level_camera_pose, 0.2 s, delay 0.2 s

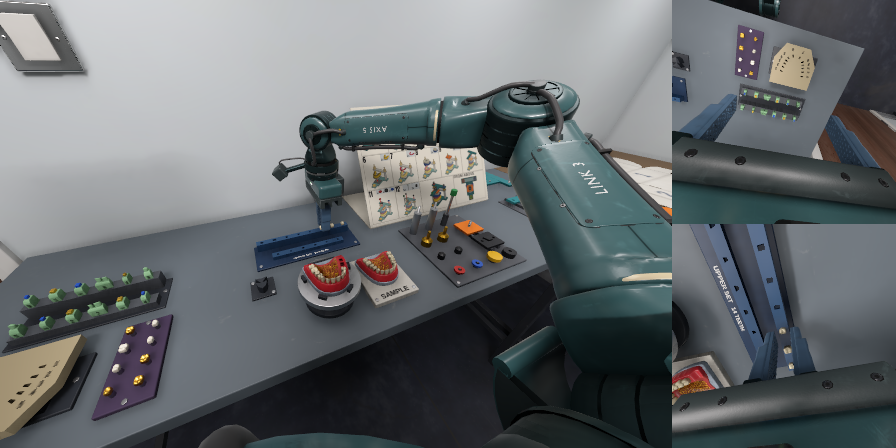R -29 305 441, 0 100 0, -37 0 93, 17. L -384 90 131, 0 100 0, -92 0 -39, 110. Base. Head -23 35. Camera 347, 0 57 82, 100 0 0
R493576360500600500463500593017 L404522283500600500408500461110 B500500500 E500500

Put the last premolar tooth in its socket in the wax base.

R493577360500600500463500593007
